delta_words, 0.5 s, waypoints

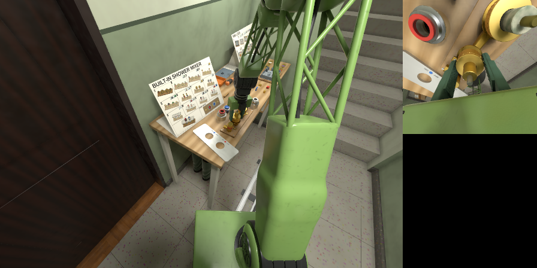R 194 587 627, 0 100 0, 96 0 26, 52. Camera 641, 0 75 66, 100 0 0

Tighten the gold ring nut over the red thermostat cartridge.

R up 1 ccw 10 open 8
